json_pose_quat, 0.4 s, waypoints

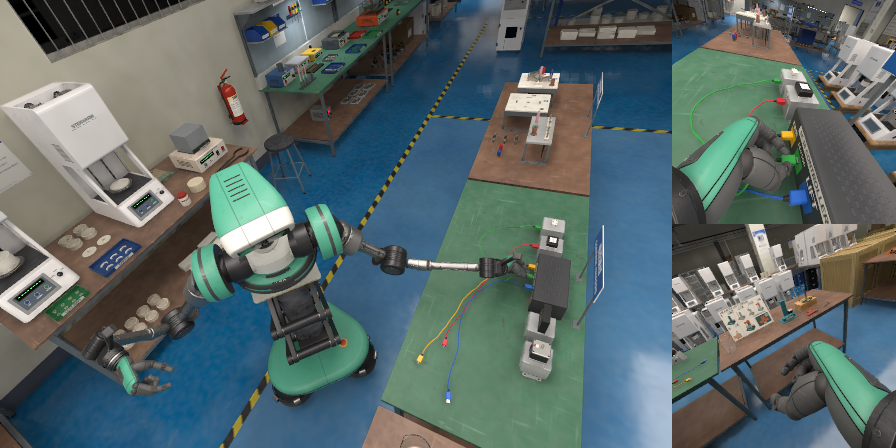R 359 -382 285, 8 79 -61, 100 -9 1, 18, tips 15 24 124, 15 70 125, 6 43 74, -10 40 66, -21 39 60. L 383 866 44, 48 56 -67, 79 -61 6, 0, tips 11 -38 122, 16 -60 125, 7 -45 63, -10 -43 56, -22 -42 51. Base. Camera 945 101 1170, -72 13 -68, 33 93 -18
{"right": {"position": [0.359, -0.382, 0.285], "rotation": [0.296, -0.660, -0.606, -0.331], "gripper": 0.018, "thumb": [0.015, 0.024, 0.124], "index": [0.015, 0.070, 0.125], "middle": [0.006, 0.043, 0.074], "ring": [-0.010, 0.040, 0.066], "little": [-0.021, 0.039, 0.060]}, "left": {"position": [0.383, 0.866, 0.044], "rotation": [0.152, -0.816, -0.414, -0.374], "gripper": 0.000, "thumb": [0.011, -0.038, 0.122], "index": [0.016, -0.060, 0.125], "middle": [0.007, -0.045, 0.063], "ring": [-0.010, -0.043, 0.056], "little": [-0.022, -0.042, 0.051]}, "base": [0.000, 0.000, 0.000]}

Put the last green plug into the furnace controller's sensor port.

{"right": {"position": [0.360, -0.381, 0.285], "rotation": [0.296, -0.660, -0.606, -0.330]}, "left": {"position": [0.395, 0.871, 0.041], "rotation": [0.151, -0.817, -0.412, -0.375], "thumb": [0.020, -0.073, 0.102], "index": [0.024, -0.021, 0.101], "ring": [-0.011, -0.042, 0.056], "little": [-0.021, -0.041, 0.052]}}
